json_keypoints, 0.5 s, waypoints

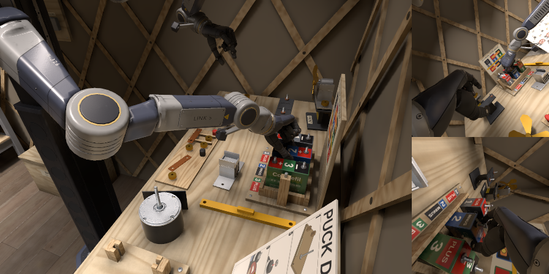R 627 92 106, 64 0 -77, -1 100 -1, 27, tips 17 19 124, 16 78 125, 6 45 62, -10 43 56, -22 41 51. L 364 346 260, 48 -21 -85, -78 35 -52, 31, tips 15 -15 125, 15 -78 125, 6 -43 74, -10 -41 66, -22 -39 59. Base. Camera 642 -533 574, -32 75 -57, 93 36 -5
{"right": {"points": [550.1, 92.2, 198.0, 626.8, 68.3, 105.8, 626.3, 115.4, 105.3], "thumb": [17.3, 19.1, 124.3], "index": [15.8, 77.6, 125.2], "middle": [6.4, 44.9, 62.5], "ring": [-10.1, 42.9, 56.0], "little": [-21.8, 41.5, 51.1]}, "left": {"points": [306.2, 371.6, 362.3, 343.9, 355.2, 246.8, 383.3, 337.7, 273.2], "thumb": [15.2, -15.1, 124.6], "index": [15.0, -78.2, 125.5], "middle": [6.1, -43.3, 74.2], "ring": [-9.8, -40.6, 65.6], "little": [-21.6, -38.7, 59.4]}, "base": [0.0, 0.0, 0.000]}

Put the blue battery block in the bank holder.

{"right": {"points": [549.5, 91.7, 209.3, 625.8, 65.3, 116.9, 625.4, 117.0, 116.2], "thumb": [16.2, 14.1, 122.9], "index": [15.8, 77.3, 125.2], "middle": [6.4, 44.9, 62.4], "ring": [-10.2, 43.2, 55.8], "little": [-21.3, 41.0, 51.5]}, "left": {"points": [306.5, 371.4, 362.4, 344.2, 355.1, 246.9, 383.5, 337.7, 273.1], "thumb": [15.1, -14.6, 124.6], "index": [15.0, -78.0, 125.5], "middle": [6.1, -43.8, 73.6], "ring": [-9.9, -40.7, 64.9], "little": [-21.3, -38.8, 58.6]}}
